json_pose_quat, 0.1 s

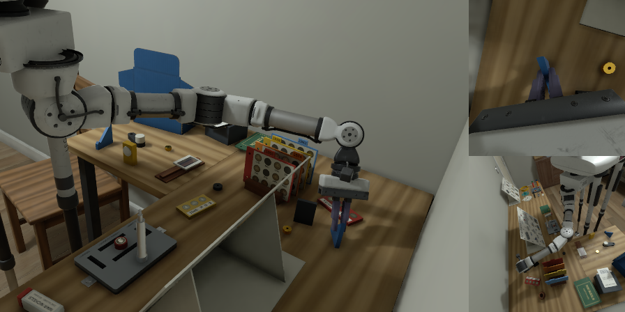R 880 118 46, 6 -44 -90, -99 -13 0, 9. Base. Camera 721 -640 606, -13 87 -48, 98 19 9
{"arm": {"position": [0.880, 0.118, 0.046], "rotation": [0.149, 0.732, -0.643, 0.170], "gripper": 0.009}, "base": [0.000, 0.000, 0.000]}

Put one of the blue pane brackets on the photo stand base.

{"arm": {"position": [0.880, 0.118, 0.064], "rotation": [0.149, 0.731, -0.643, 0.171], "gripper": 0.000}}
